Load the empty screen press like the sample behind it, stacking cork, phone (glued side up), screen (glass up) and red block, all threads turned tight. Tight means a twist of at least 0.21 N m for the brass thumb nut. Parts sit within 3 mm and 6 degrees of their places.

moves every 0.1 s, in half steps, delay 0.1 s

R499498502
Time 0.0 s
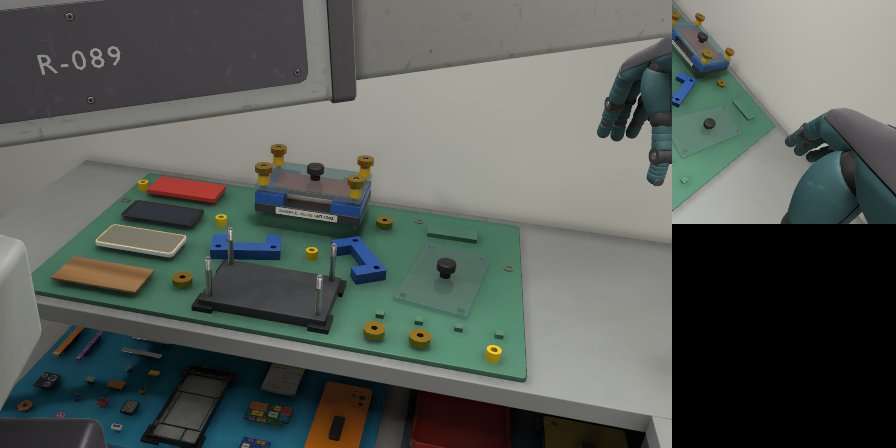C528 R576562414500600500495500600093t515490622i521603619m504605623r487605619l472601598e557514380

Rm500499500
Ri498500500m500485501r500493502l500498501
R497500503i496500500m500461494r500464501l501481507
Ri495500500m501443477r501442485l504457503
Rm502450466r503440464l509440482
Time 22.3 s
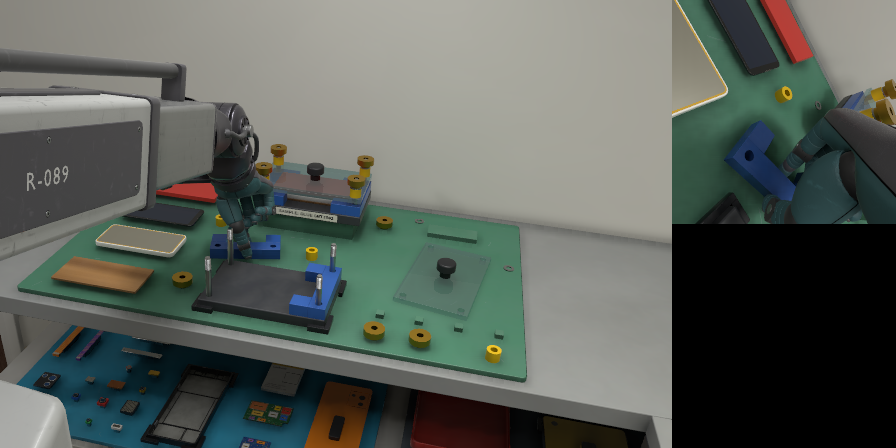C528 R469628469524596487496514599002t515531622i516564622m506532577r492529570l484530561e458568424

R500478500
R500476500t501506499i501495499l500501501
R499480502i501494499
R502490501t501507498i501492498m500500499r500500498l501500501
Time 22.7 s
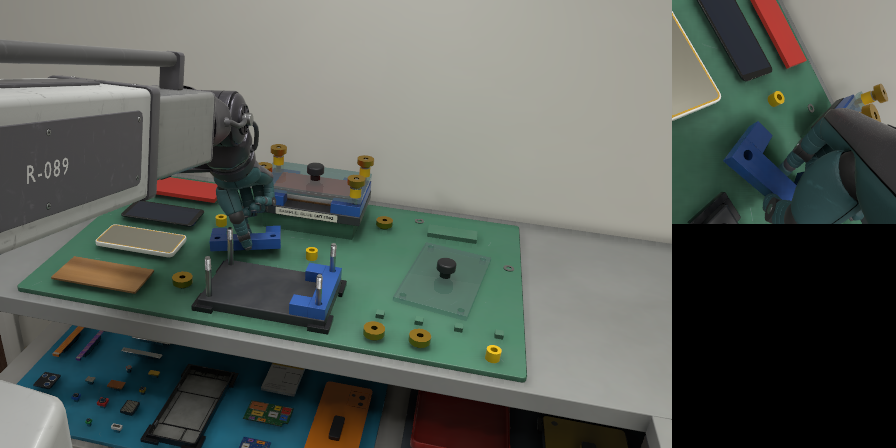C528 R469624469524596487496514599002t515531622i515565623m506532575r492529568l483531560e458565424

R502496501t501508497i501491498m500500497r500500497l501500499
Rt501510497i501490498r500500496l501500498
Rt501511497i502488498m500500497
Rt501512496i502487497r499500497
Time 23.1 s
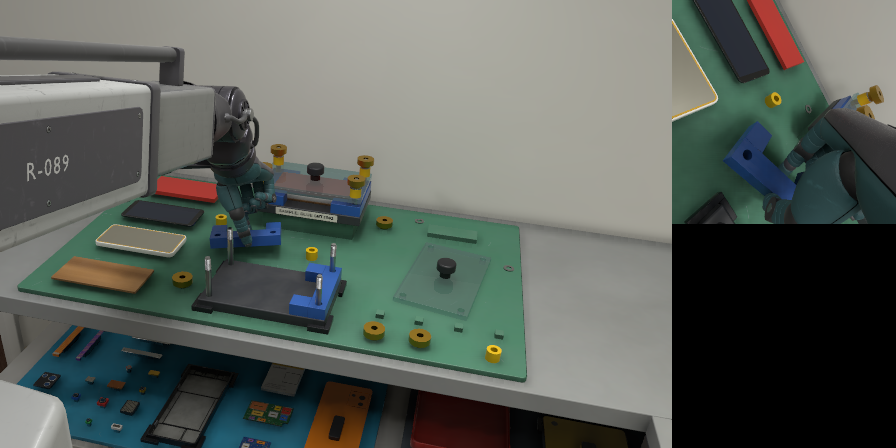C528 R469623469524596487496514599002t515532622i515565623m507533572r492529566l483531558e458564424

R498484499500506500500m500500498
R498454496502514501500t501513496i502485497
R496424489502526501500
R496406480502540501500
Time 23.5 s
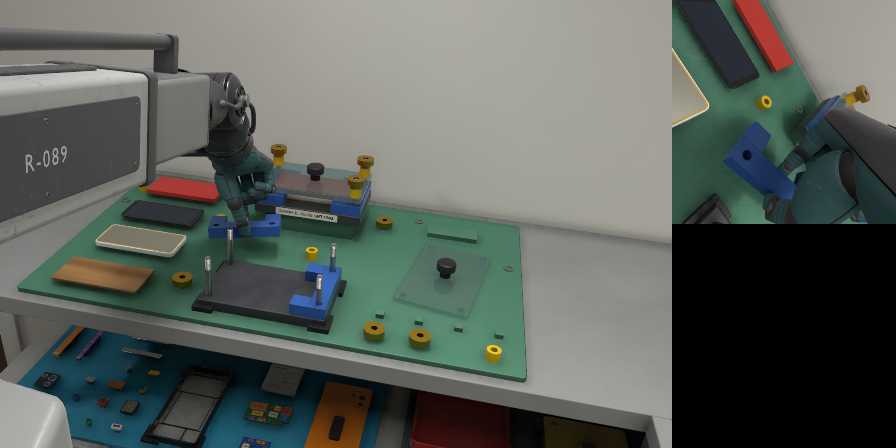C528 R469617468522597486503514599001t515532622i516564623m507533570r492529565l483531557e457560424

R495416475502554501500
R495444472502562501500
R494472471502566501500t502515495i502488497r500500498
R494490471503568500500
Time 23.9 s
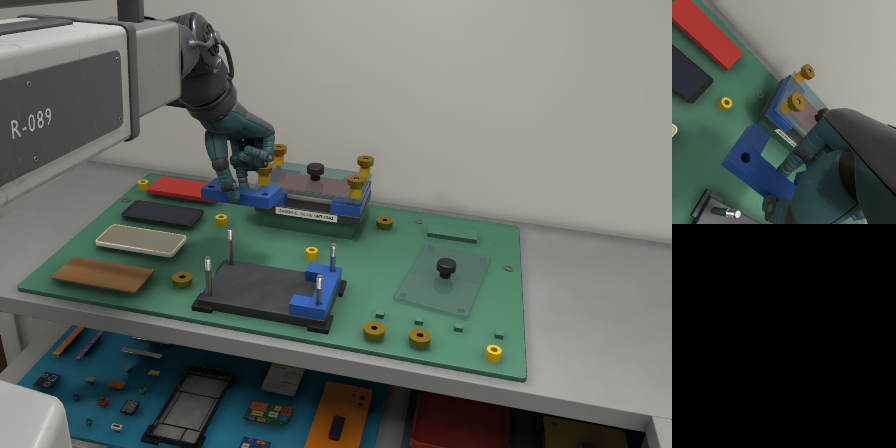C528 R467602462514597480541513590002t515531622i516563622m507533570r492529565l483531557e450547421

R494500471503568500500
R495504469503568500500
R493506468503568500500
R493506468503568500500
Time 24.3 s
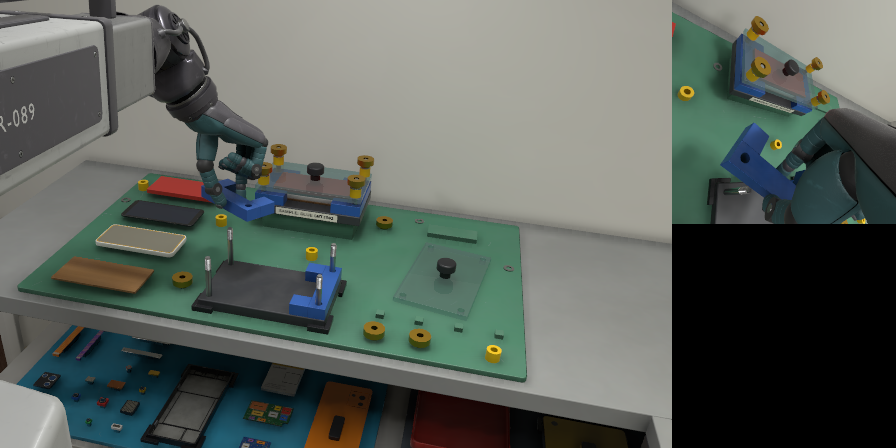C528 R466602456504598479575511565002t515531622i517563622m507533570r492529564l483531557e443546421

R492508469501566498500
R492510469501566498500
R494510471501564498500
R495510472500558497500
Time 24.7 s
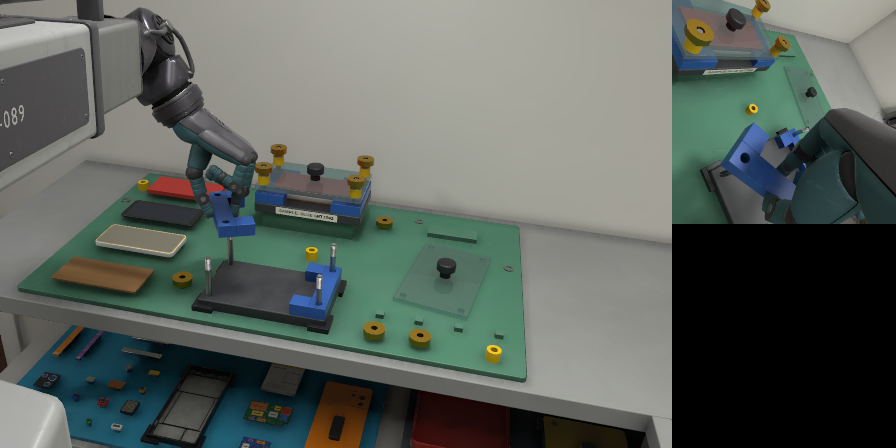C528 R463603448494598483598509516002t515531622i517563622m507533570r492529564l483531557e439547424

R494510476500548497500
R496510480500538500500
R498512487500528500500
R498512493498518499500
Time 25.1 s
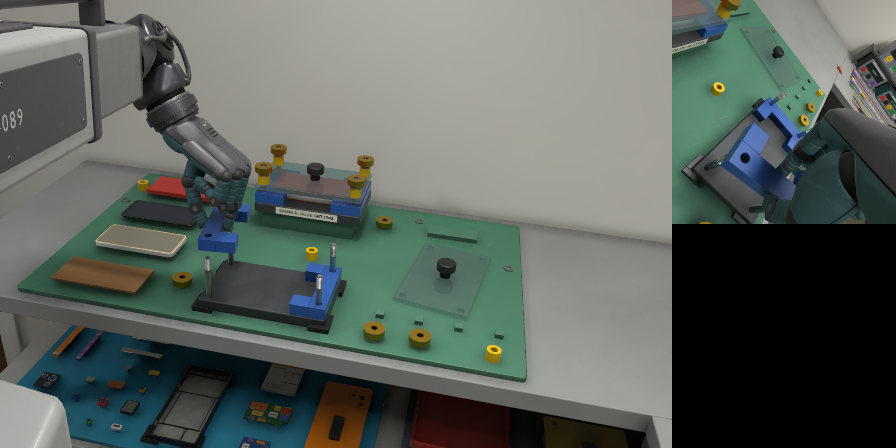C528 R462605443490599486598508484002t515531622i517563622m507533570r492529564l483531557e438549426

R500510497498508499500
Rt503515495i501488497
hold
hold
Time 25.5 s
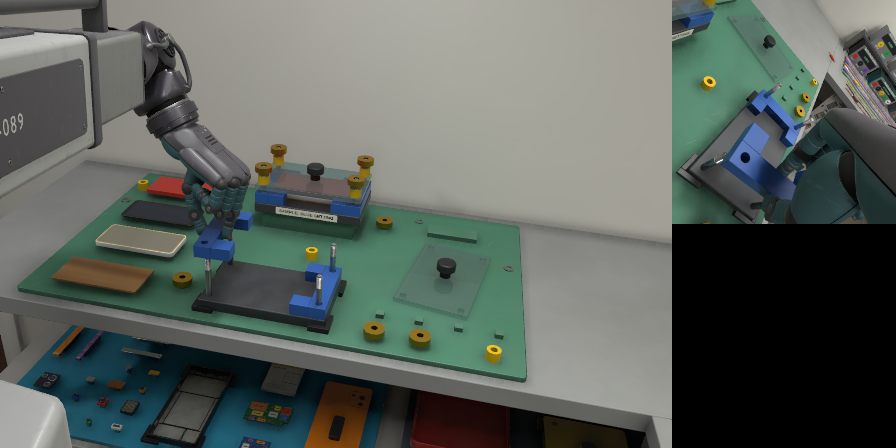C528 R462607443490599486597507478002t515531622i516563622m507533570r492529564l483531557e438551427

R500500503499502502500
R502502507499504502500
R505506510500506500500
R505506510500508500500
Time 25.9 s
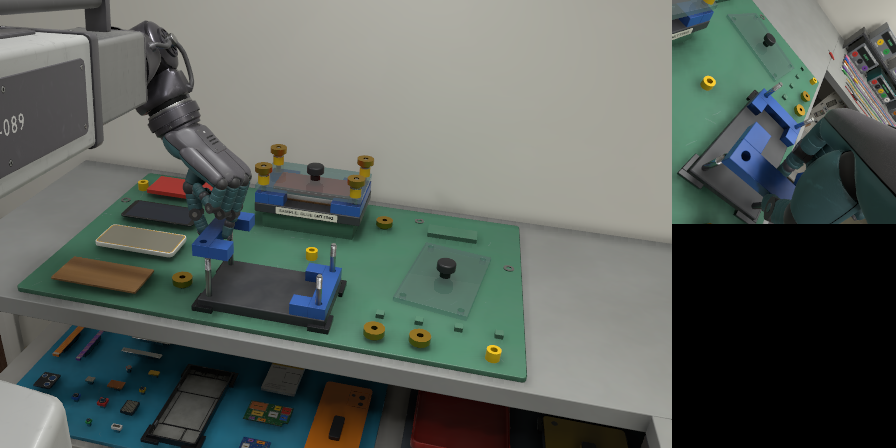C528 R462607443489598486597507476002t516531622i516563622m507533570r492529564l483531557e439551429

R503506508
R502506507
R500506503
R502508501
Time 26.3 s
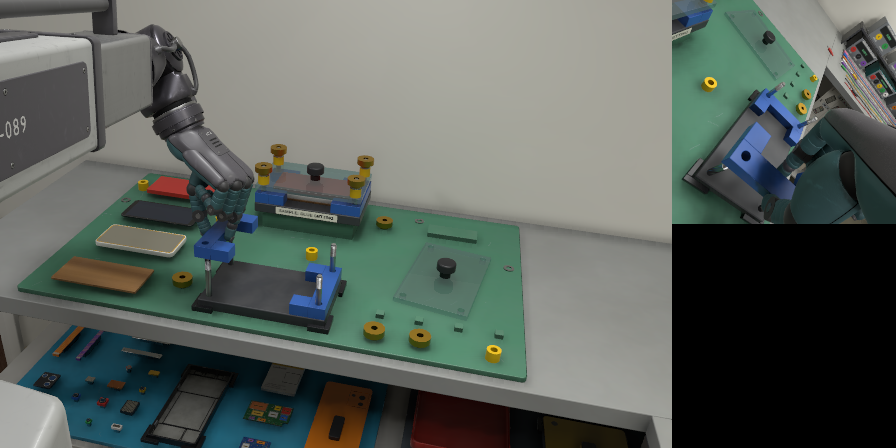C528 R463609445489598486596508473002t516531622i516563622m507533570r492529564l483531557e440553431

R502510501
R502510501
R500510500
R500510500
